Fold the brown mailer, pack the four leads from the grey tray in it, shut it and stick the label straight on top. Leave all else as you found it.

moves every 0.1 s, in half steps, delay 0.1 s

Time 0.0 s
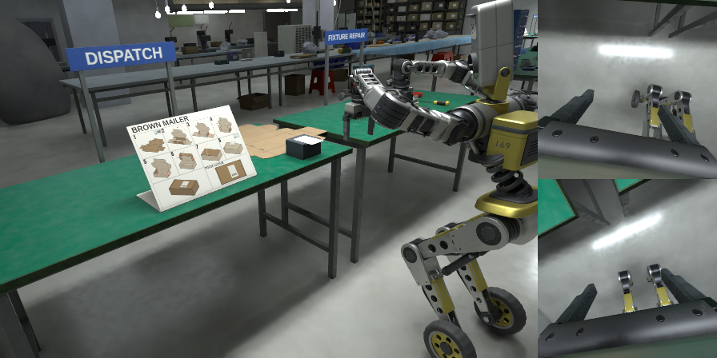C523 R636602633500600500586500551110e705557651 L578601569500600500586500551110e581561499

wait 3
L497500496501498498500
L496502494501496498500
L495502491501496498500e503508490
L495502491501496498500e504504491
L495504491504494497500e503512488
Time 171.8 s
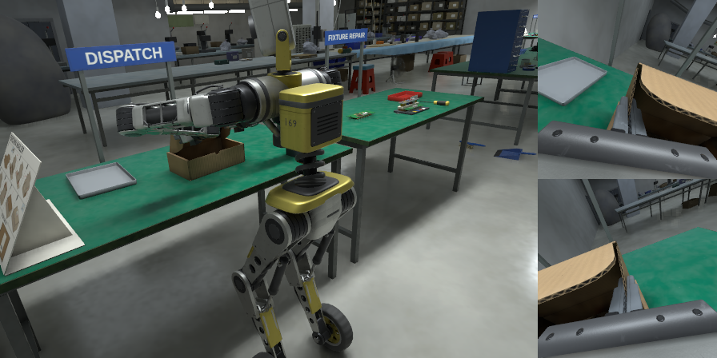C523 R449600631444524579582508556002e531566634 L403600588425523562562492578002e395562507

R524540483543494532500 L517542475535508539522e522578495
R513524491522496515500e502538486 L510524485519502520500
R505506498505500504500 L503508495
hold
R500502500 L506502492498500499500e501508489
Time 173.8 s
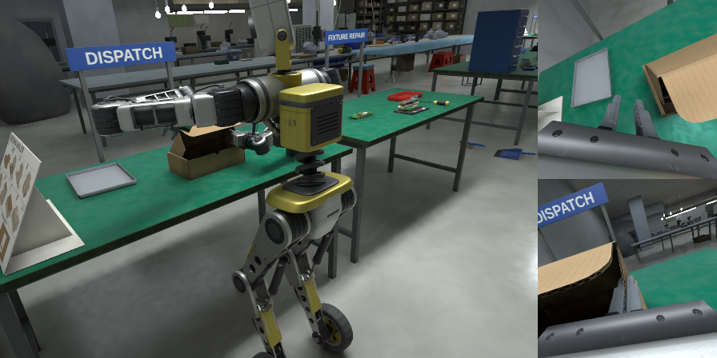C523 R453606628439493579579508561002e532578630 L401591569450575544586546519024e392553481

L526470535438546472540
L531474537443550470540
L533478538448552466540
L535482539453554464500
L536486540457554459500
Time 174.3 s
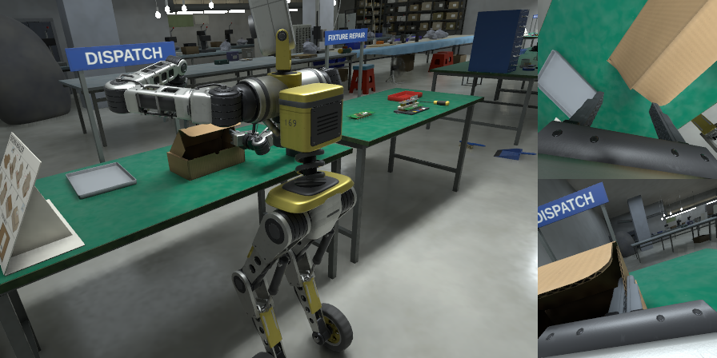C523 R453606628439493579579508561002e532578630 L408583579487599510590516459079e393543503

L539488539463552458500e536486595
L544492543469548458500e546472593
L563496559482530473500e555468589
L583502576e561482589
L592524580e561506580
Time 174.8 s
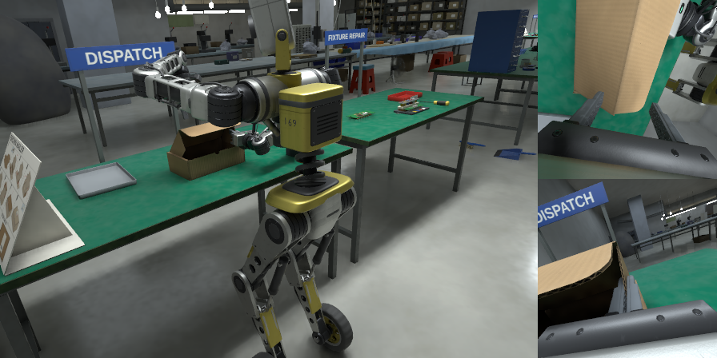C523 R453606627439493579579508561002e532578630 L423581592517597482566475429079e405537528

L585544572e558522572
L553536546e539516543
L518514518e515506516
hold
L498500499
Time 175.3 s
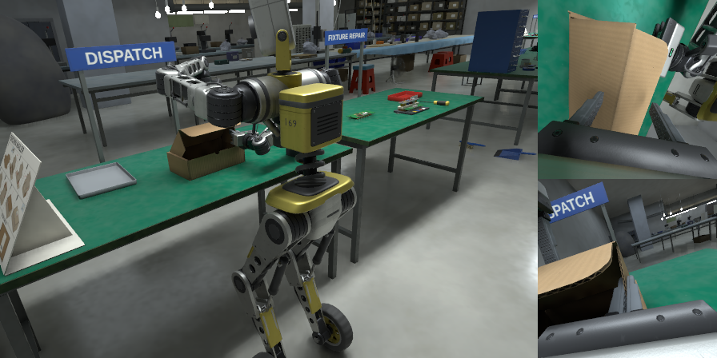C523 R453606627439493579578508561002e532578630 L438587604517597482566476429079e417540543

L500502500500500500497
L499514502
R500502500500500500522 L496528503499502497500
L496534503
R504500497 L497532505
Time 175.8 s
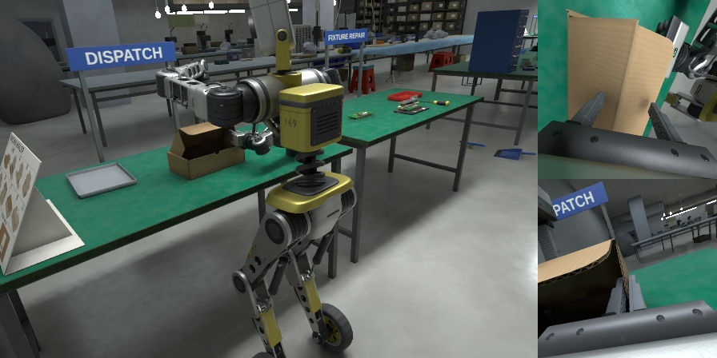C523 R453606628439494579579508561022e532578630 L437591605517597482566475429076e417541543

R518498482e515518496 L498524504
R535500464e529538490
R544500455e539548483
R544500455501500498500e540546482
R535500474509498482500e547528489
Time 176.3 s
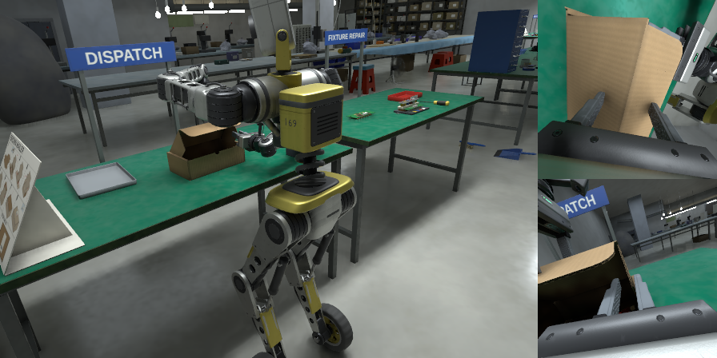C523 R460606619439494579578508561024e537585628 L437594605517597482565475429076e417544544

R523500498519494465500e547500505
R517500510523490456500e536474517
R515502514524488454476e530462521
R512504517526488455500e527458522
R509504518525488457500e524458518
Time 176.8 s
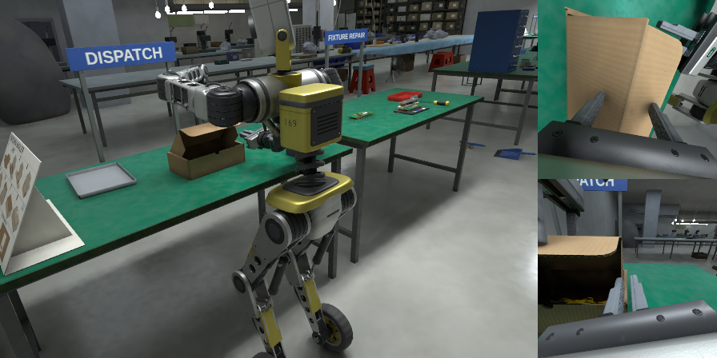C523 R466607620433503574570471565000e548584630 L437594605517597482565475429076e417544544

R505506518527486458500e523456518
R502506519529484458500e523456516
R498508519529482458500e521458512
R491510518528482460500e514460511
R488510516530480461500e511462510
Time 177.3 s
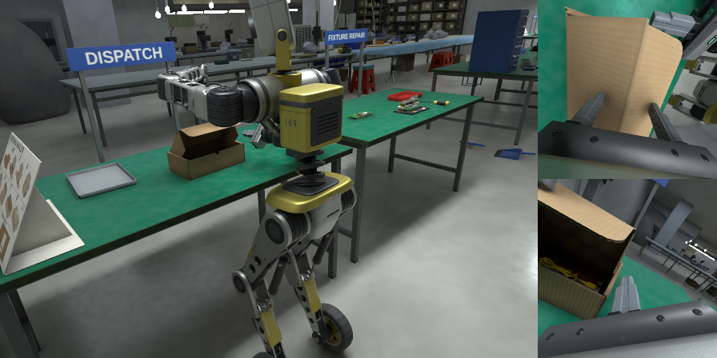C523 R467608624426513565541431560000e554572634 L437594605517597482565475429076e417544544

R489508514533478465500e510464507
R488508512533478465500e516476503
R484510510534478467500e518482504
R483510507535476468500e510484503
R482510505534474470500e509488500
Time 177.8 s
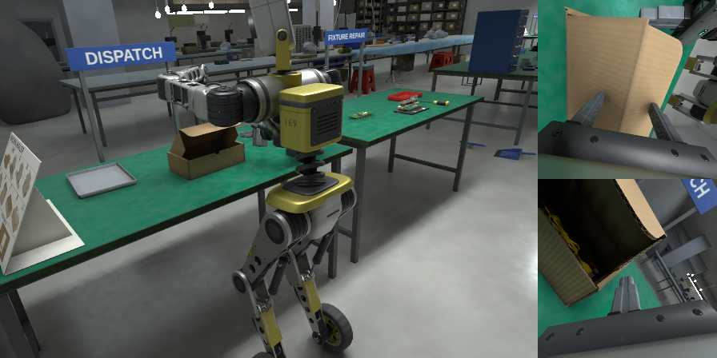C523 R463611628419521555503408540000e558564636 L437594605517597482565475429076e417544544

R482508500536474471500e506488501
R484510497535474474500e504488502
R488516497523482484500e503504499
R496524498508494493500e502518496
R501528498501500498500
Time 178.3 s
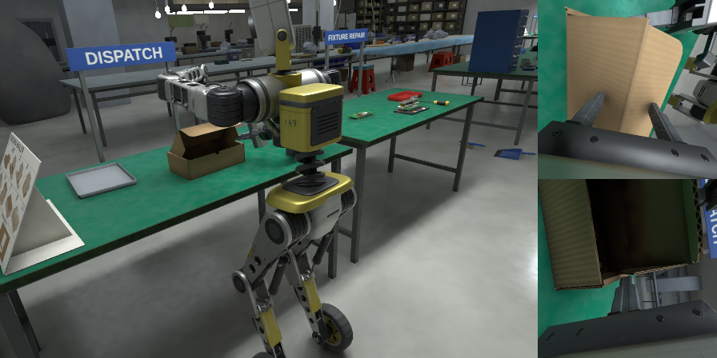C523 R459615628414526544477403512000e559562636 L437594605517597482565475429076e417544544

R500526500 L501502498
R500528500 L504512495509500509500
L508524493518500518495
L505526494524500523500
L501524498527500526493
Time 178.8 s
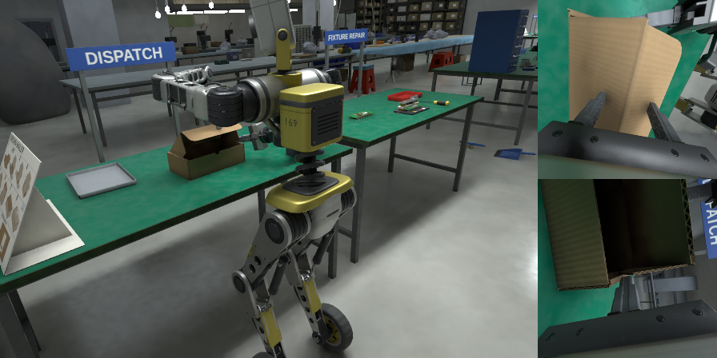C523 R459616628414523545480403510000e559565635 L438597604508599491567488427071e414544541

L496520503529500527500e481480475
L496518505529500527492e485482480
L494514508529500527500e491488487
L490514511529500527489e493488488
L489512513529500527500
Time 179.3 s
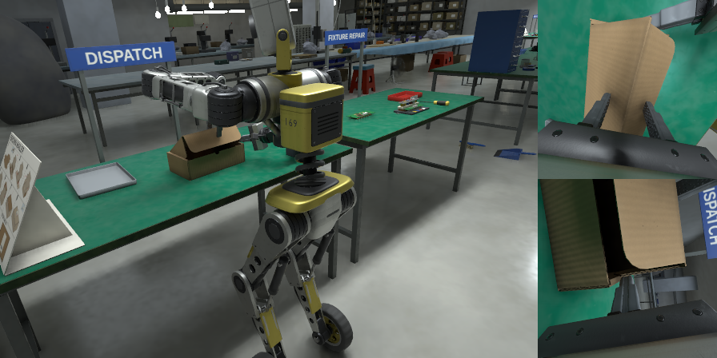C523 R459616628413522545480403510000e559566635 L438601604483597519565526429047e408540534

L490512511527500526500
L494520504527500526500
L501530498525500526504
L505536494520500518500
L505536494513500511500
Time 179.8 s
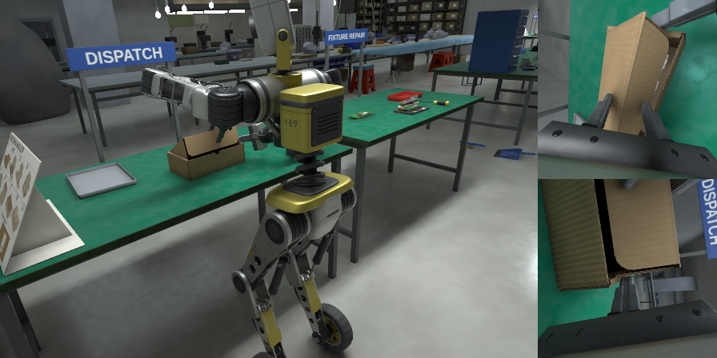C523 R459616628413522545480403510000e559566635 L438606604462582542556557439050e408539534

L505526494495500496500
L504514495479498483505
L505506494472500475500
L506506492469500472506
L507506490469500472500
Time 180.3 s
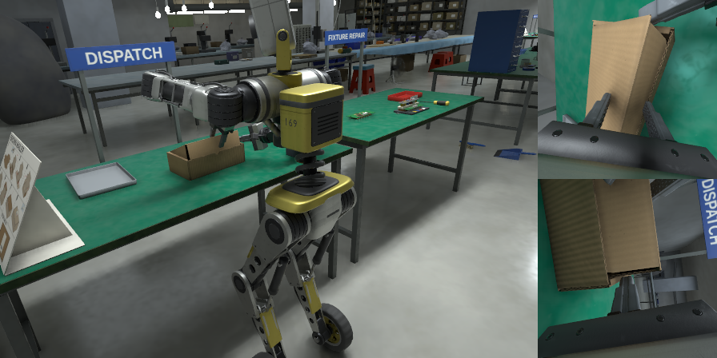C523 R459616628413522545480403510000e559566635 L440610602471590533561544434062e408542534

L509504491471500473508
L512514488471500473500
L513522486472500475505
L513530486477500478500e505522509
L511532487480500482500e506520510
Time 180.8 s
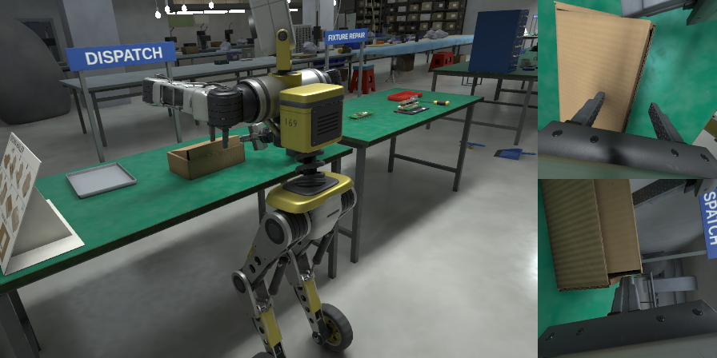C523 R459616628413522545480403510000e559566635 L443612599492599509567512427076e408546534

L509536491485500486500
L504536495491500491500
L503524499
L500510500498500499503
hold
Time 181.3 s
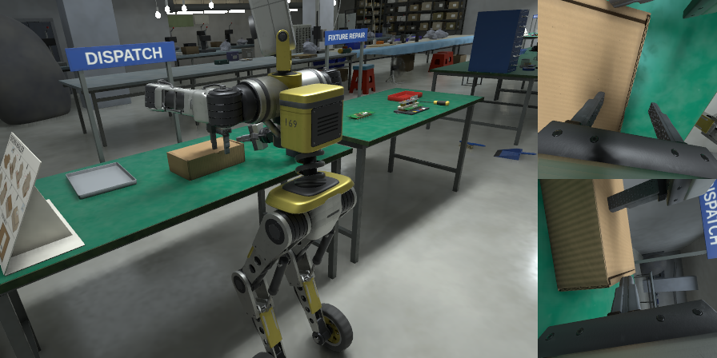C523 R459616628413522545480403510000e559566635 L444618597500600501568501427076e409550536

L500508500
hold
hold
R502510501 L476472495503500493500
R502494501495500493528 L449438491509500486500
R502480501 L420434486517500479500
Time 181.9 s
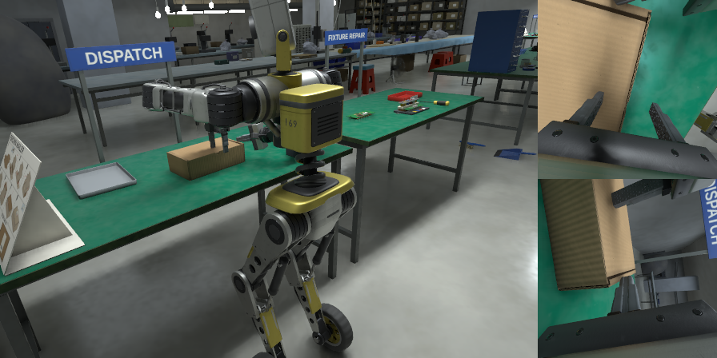C523 R459615628414524544479403511000e559565635 L441615596503600503568500427079e407550534

R505468504499500497500 L408456480520500476500e448498404
R514482507498498495500 L398476477523500476500
R516476517498496495500 L397484479524500474500
R515472519498492495500 L403486480523500476500
R513472515496492494500 L419486483518500482500
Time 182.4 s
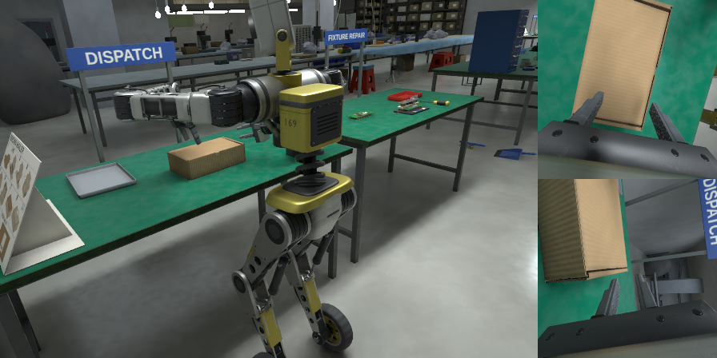C523 R462608630414528542475404512028e565560635 L415605591525594522568499427079e394551510

R508482511497494496500 L454492489511500490500
R503494504
Re497496501
hold
L500500500
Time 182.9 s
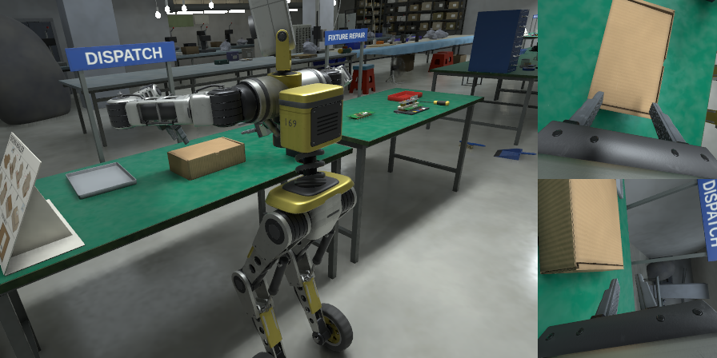C523 R463605632413530538472405512028e571555634 L407603590532590529568500426079e393554502

B500500499
B497500493
B490500481
L502500501 B483501466
R504500500 L504498502500502500500 B477501453
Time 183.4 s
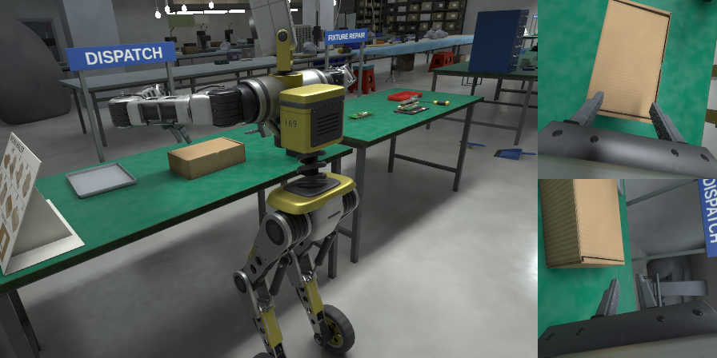C523 R469605632414530542473405513028e575555631 L411603592533591527565500424079e393554504

R504500500 B472501442
R504500502500502500500 B468502434
L503500499 B465502429
B464502427
B465502426
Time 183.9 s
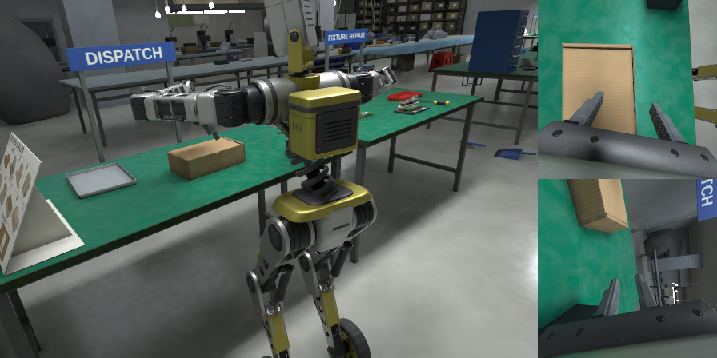C523 R508605626427530561477405519028e608555603 L442603601538590518544499410079e403554519

B466503429
B469503435
R498500499 B473502444
B478501455
B484500467
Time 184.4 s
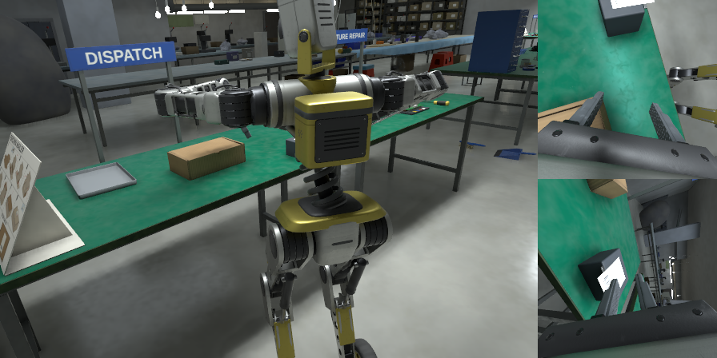C523 R544605611444530577482405524028e637555562 L475603602541591509522500402079e417554533

R497500501 B491500481
L497502501
R496502503500498500500 L496502500
hold
hold
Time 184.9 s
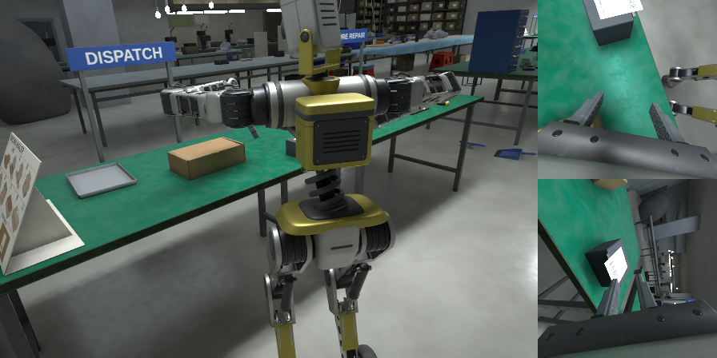C523 R550605607447530579483405525028e642555551 L480603601542591507517500401079e421554535

hold
hold
R505522518497488496500
R509542531494476495500
R511534523494482495500
R505514507
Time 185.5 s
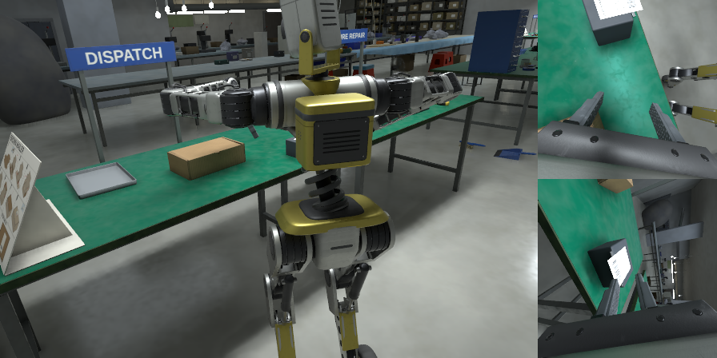C523 R551609611441533574479405525028e643555550 L480603601542591507517500401079e421554535

hold
hold
R490518511
R481534522
R475534530
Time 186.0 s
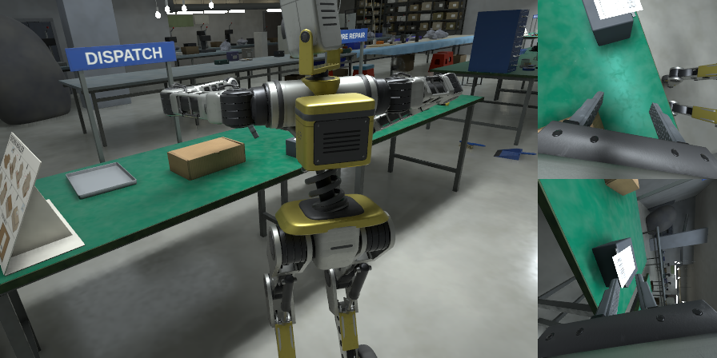C523 R551612612439534572478406526028e642556551 L481603601542591507517500401079e421554535

R475524530
R475512530500498500500
R477508524
R486502515e484498515
Re492496507
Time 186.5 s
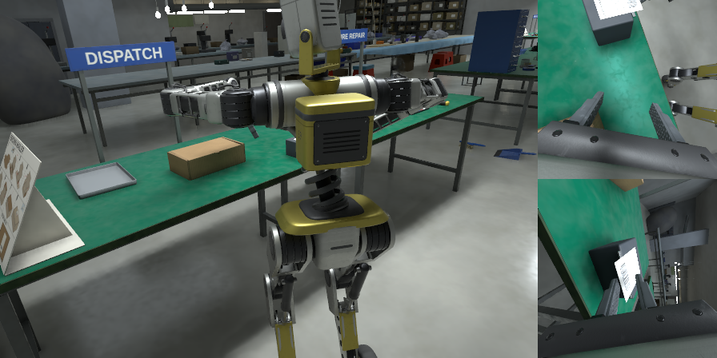C523 R545618620439534571477406526028e635561558 L480603601542591507517500401079e421554535

hold
R501502498500500500472
hold
hold
hold
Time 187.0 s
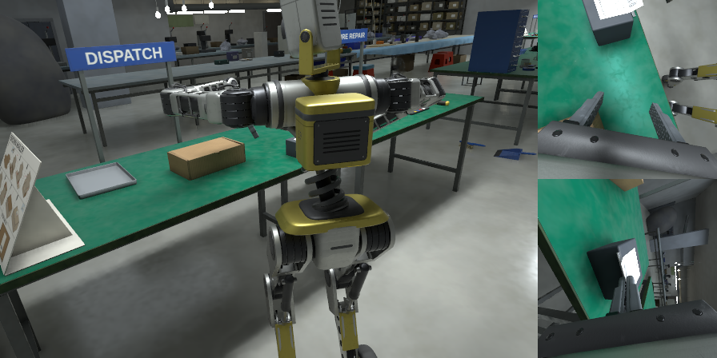C523 R544618621439534571477406526000e634560559 L480603601542591507517500401079e421554535

R503496499
R504468495
R508436493
R508420493
R506424492e516448485 Le500502500
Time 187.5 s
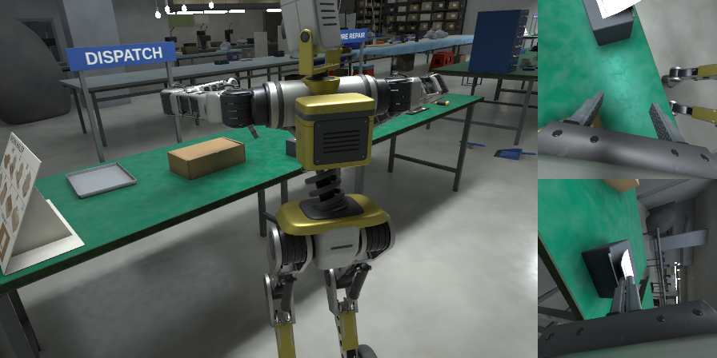C523 R545611620439534571477406526000e636556557 L481603601542591507517500401079e421554535

R503454495e505464494
R501484498e501486498
hold
hold
B501500501
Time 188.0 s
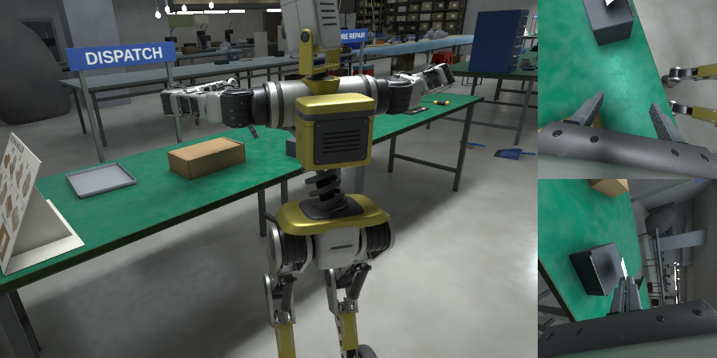C523 R546601619439534571477406526000e639548555 L480603601542591507517499401079e421554535

B505500509
R499500502 B512500523
L497502501 B521501539
R496502503 B529501553
R495502502 L496502500 B535502563
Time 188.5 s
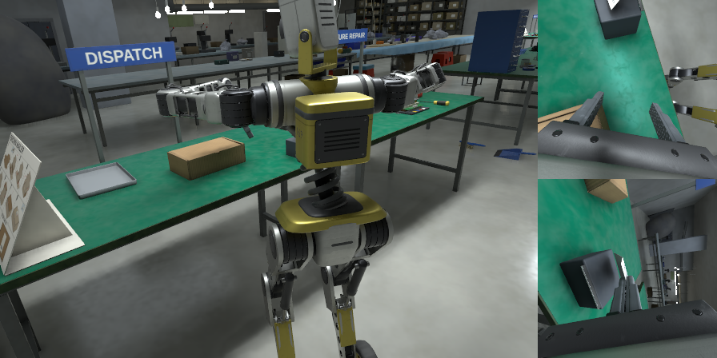C523 R536601624434534567476406524000e633548567 L472603602541591510523500403079e417554533

B537502568
B537503569
B535502565
B531502558
B525501546
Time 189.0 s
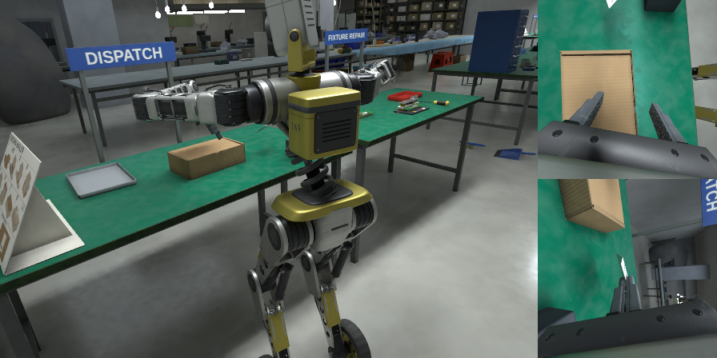C523 R495601639420534549470406518000e602548607 L438603602538590519546500411079e402554521

R503498499 B517501532
L502498501 B508500516
R505498498 L504498502
hold
R502500501
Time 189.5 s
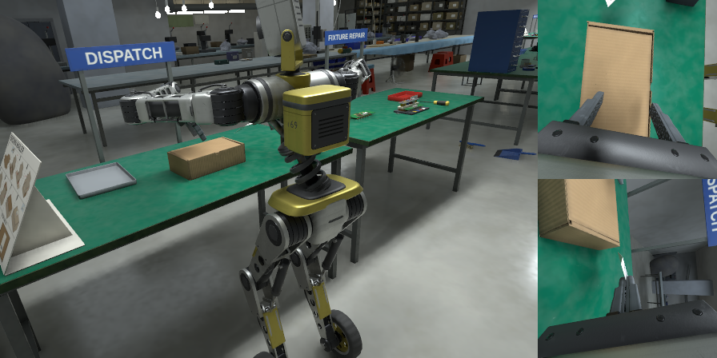C523 R477601642415534540469406514000e587548622 L424603600536590523555499417079e397554515

hold
L500500500
hold
hold
R464472474500510500500 L478506490500498500500
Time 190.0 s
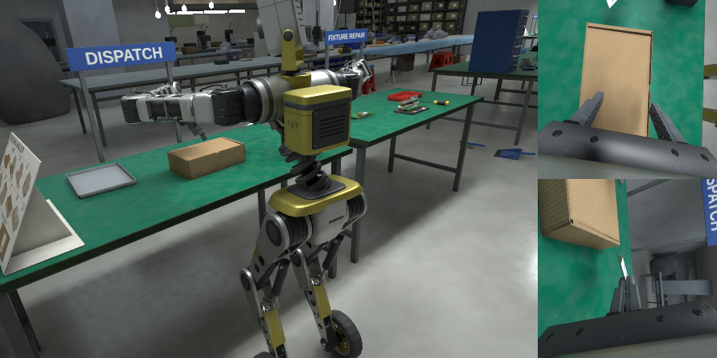C523 R478601642415534540469406514000e588548621 L425603600536591523555500417079e397554515

R429450446500520500500 L459512480500494500500
R409464425501526498500e356472528 L448520475500490500500
R407496422500526500500e330494516 L453524477500488500500
R406516419500526500500 L461532479500486500500
R406524419500526500500 L467536482500486500500
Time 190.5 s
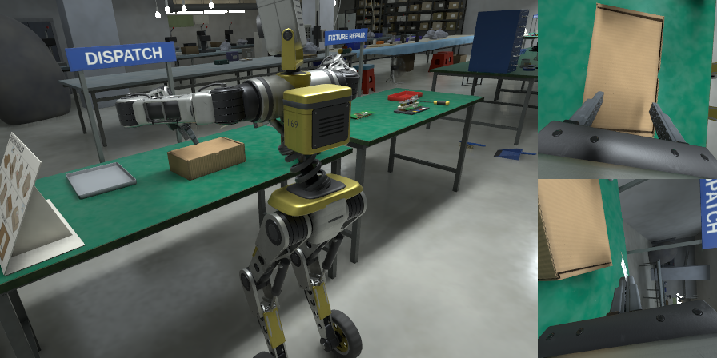C523 R460595629423534554472406519000e560543627 L415607596534591525560500420079e396555509

R408522415500524500500e339544456 L475536488500490500500
R411518417500520500500e357538442 L484534492499494502500
R426518429500514500500e389536440 L491534496499496502500e500510496
R443516444500510500500e424532450 L496528498
R470510470e457514468 L500516500
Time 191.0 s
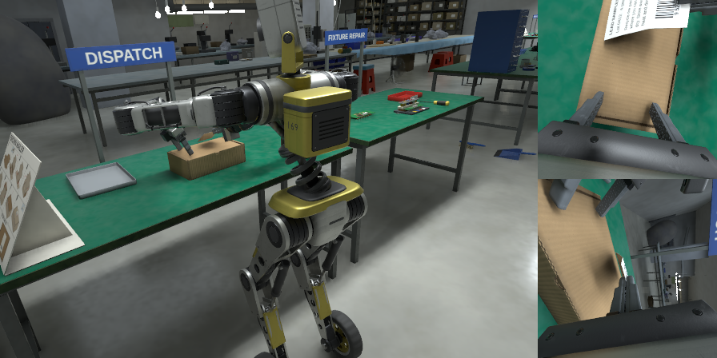C523 R436601608436535568476406525000e520554616 L409617592531591528567500426079e395560505

R489508490e486504489
hold
hold
hold
hold
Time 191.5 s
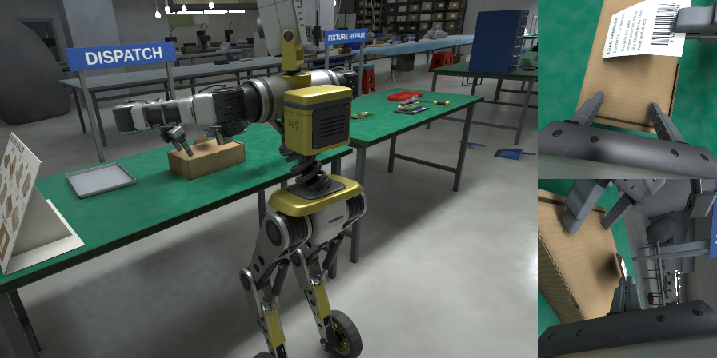C523 R432602604437535570477406525000e515556612 L409617593530591530567502426078e395559505

hold
R498502504
hold
hold
hold
R501514498
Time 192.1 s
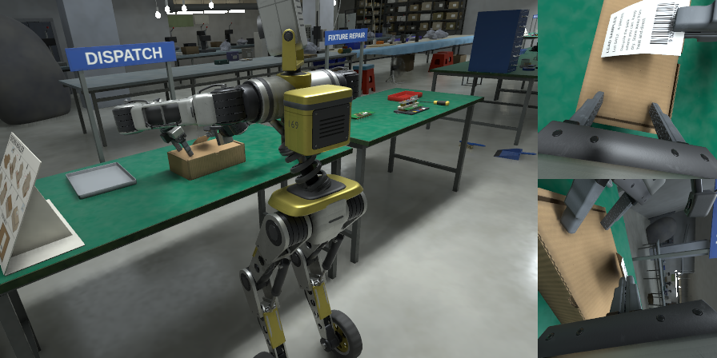C523 R432602604437535569477406525000e515556612 L409617593530591530567502426078e395559505

R504524495
R505530494
R505530494
R505530494
R505530494
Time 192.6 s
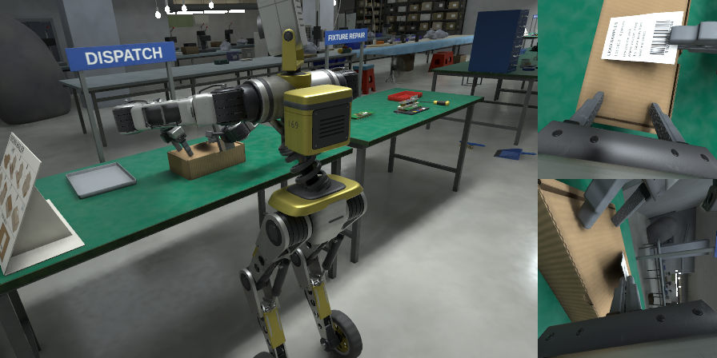C523 R433608603437535570477406525000e515560611 L409617593530591530567502426078e395559505

R505530494
R505528494500500500514
hold
R500504500
R500498500
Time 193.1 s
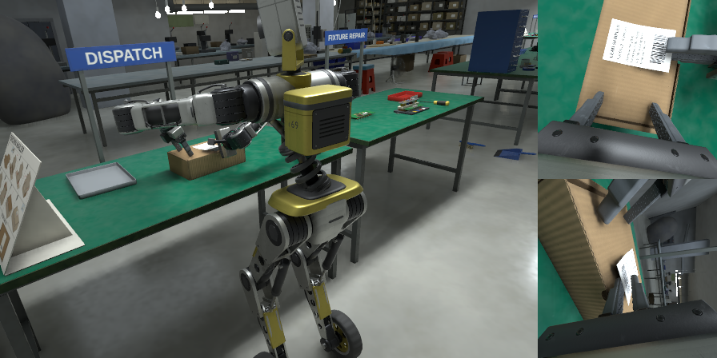C523 R435614601437534570477406525014e514565610 L409617593530591530567502426078e395559505

R501496498
R518496480
R533496465e498500499
R526498473e496498498
hold
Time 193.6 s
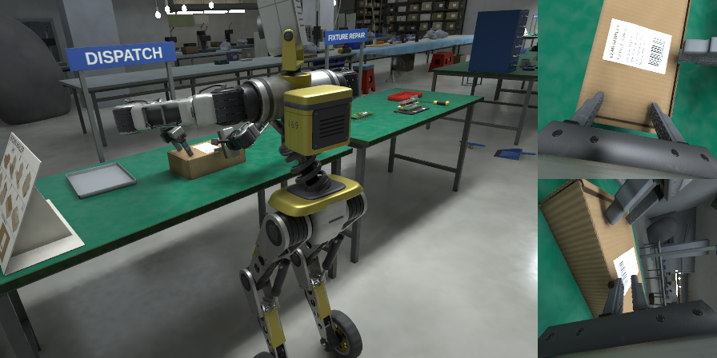C523 R439613596437534569477406525014e514564610 L409617593530591530567502426078e395559505

hold
hold
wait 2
R498502499
hold
R498502499
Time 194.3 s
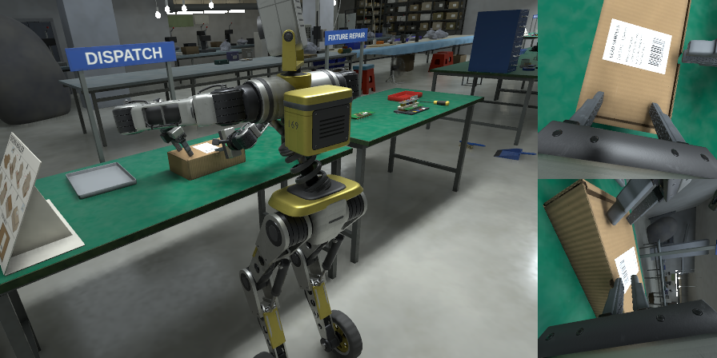C523 R440613595437534570477406525014e514564610 L409617593530591530567502426078e395559505

hold
hold
R484482519483500485500
R469464536465500467486
R459466549459500460500
R451484552459500460500
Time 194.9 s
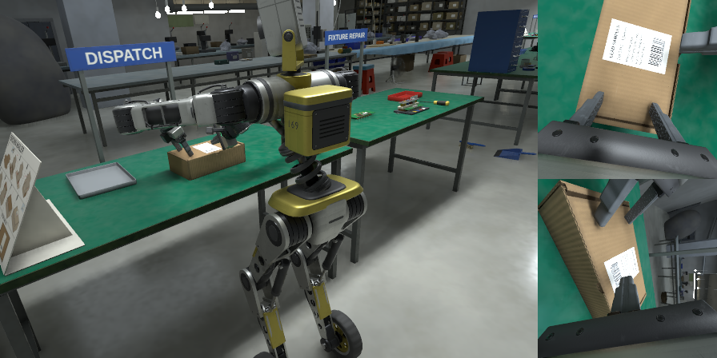C523 R436608600444554563463416540000e516559613 L409617593530591530567502426078e395559505

R446502556460500463500
R448514553464500469500
R454530549477500482500
R459544543
R473552529e480522482
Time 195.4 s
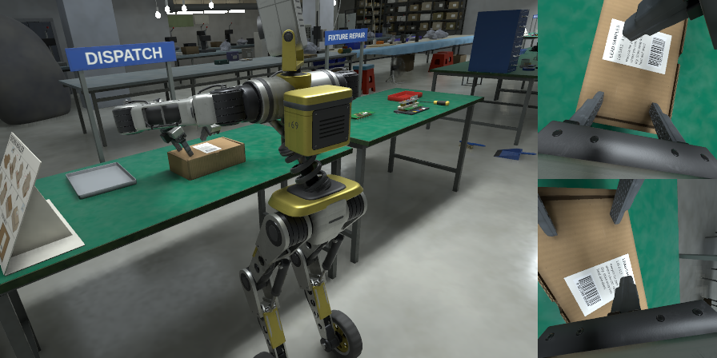C523 R423611615461582542446443561000e513556611 L409617593530591530567502426078e395559505

R489550514
R508534493
R523520476
R536520462
R542522454496500494500
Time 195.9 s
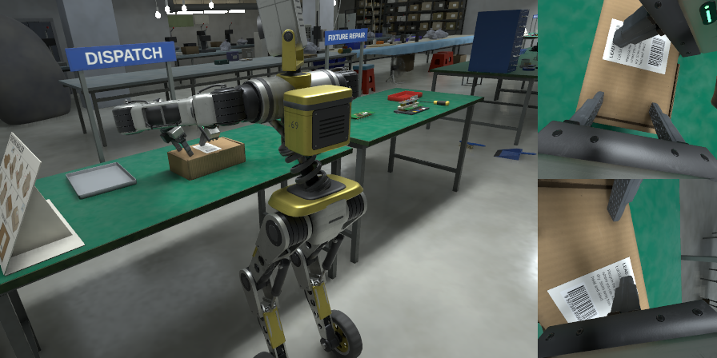C523 R422616615459580544447440560000e512559609 L409617592530591530567502426078e395559505

R541522456
R540520455
R540520453
R541520456
R541518456
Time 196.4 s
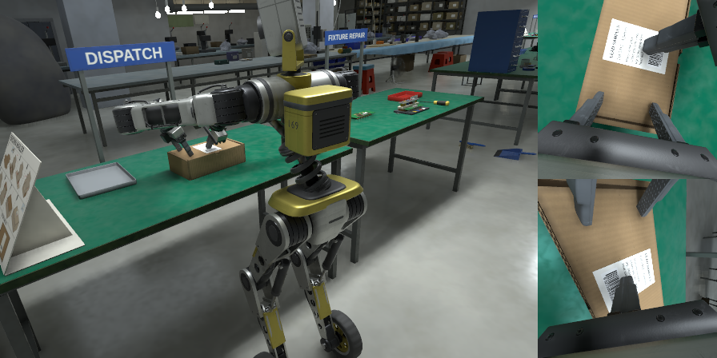C523 R430617606460580545447440560000e516559612 L409617592530591530567502426078e395559505

R539518456e508498506
R528518469e502502501
Re504502502
hold
hold
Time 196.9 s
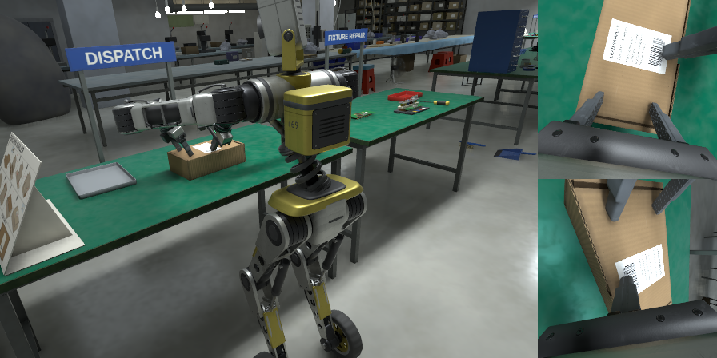C523 R435617600460580544446440560000e517558613 L409617592530591530567502426078e395559505

R516478494 L489488490
R526444497495502493500 L478464481497500501500
R537422511497506496500 L466458468500500504500
R551430518495510496500 L458476458503500508500
R563444526495512496500 L455508456504500511500
